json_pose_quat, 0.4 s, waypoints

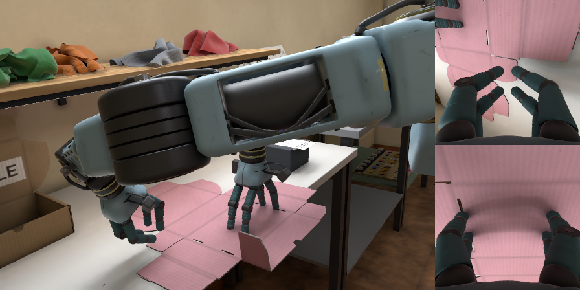R 446 -4 15, 0 0 -100, 0 100 0, 112, tips 19 -66 131, 19 66 131, -19 66 131, -19 -66 131. L 550 219 51, -1 -51 -86, -1 86 -51, 11, tips 19 14 131, 19 -13 131, -19 -14 131, -19 14 131. Base. Camera 8 653 428, 60 -74 -30, -79 -62 -5
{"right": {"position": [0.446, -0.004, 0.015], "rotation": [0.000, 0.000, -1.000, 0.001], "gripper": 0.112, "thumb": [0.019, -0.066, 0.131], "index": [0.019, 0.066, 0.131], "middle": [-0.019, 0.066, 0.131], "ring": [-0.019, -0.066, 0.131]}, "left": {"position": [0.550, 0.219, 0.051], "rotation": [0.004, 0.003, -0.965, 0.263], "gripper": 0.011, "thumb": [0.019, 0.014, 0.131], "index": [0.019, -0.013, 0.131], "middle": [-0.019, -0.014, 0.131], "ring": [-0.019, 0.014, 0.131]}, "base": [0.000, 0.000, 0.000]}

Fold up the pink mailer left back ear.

{"right": {"position": [0.445, -0.005, 0.008], "rotation": [0.001, 0.001, -1.000, 0.001], "gripper": 0.100, "thumb": [0.019, -0.062, 0.133], "index": [0.019, 0.062, 0.133], "middle": [-0.019, 0.063, 0.132], "ring": [-0.019, -0.060, 0.134]}, "left": {"position": [0.555, 0.220, 0.048], "rotation": [-0.002, 0.004, -0.966, 0.260], "index": [0.019, -0.014, 0.130], "middle": [-0.019, -0.014, 0.132], "ring": [-0.019, 0.015, 0.131]}}
